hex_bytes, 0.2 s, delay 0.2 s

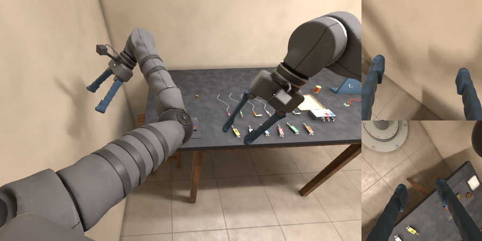R 155 338 307, -37 93 -2, -86 -34 38, 50. L -306 364 495, -68 61 -41, -53 -3 85, 124. Camera 631, 0 69 72, 100 0 0

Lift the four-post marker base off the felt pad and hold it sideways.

7BD7DC8076DC87591098C804941734641BF4A5B000
